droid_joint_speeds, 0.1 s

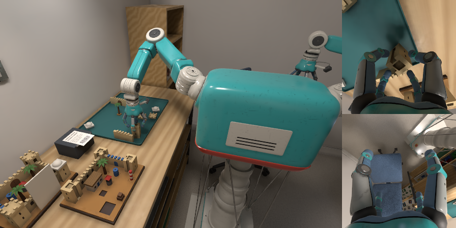R joints 94 75 -59 125 115 -99 -15, 345 -239 260, 0 0 -100, 0 100 0, 126, tips 0 -73 123, 72 0 123, 0 72 123, -72 0 123. L joints 108 61 116 140 92 59 111, 16 527 76, 0 -1 -100, 29 -96 1, 56, tips 0 35 123, 35 0 123, 0 -35 123, -35 0 123. Torso joints 371. Base. Camera -661 158 632, 81 22 -54, 27 -96 1

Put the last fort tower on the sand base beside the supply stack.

[0.00, 0.00, 0.00, 0.00, 0.00, 0.00, 0.00, 0.00, 0.000, 0.000, 0.000, 0.000, 0.000, 0.000, 0.000, 0.000, 0.000, 0.000, 0.000, 0.000, -0.04, 0.07, 0.11, -0.02, 0.10, -0.06, -0.07, 0.65, 0.000, 0.000, 0.000, 0.000, 0.000, 0.000, 0.000, 0.000, 0.000, 0.000, 0.000, 0.000, 0.000, 0.000, 0.000, 0.00]
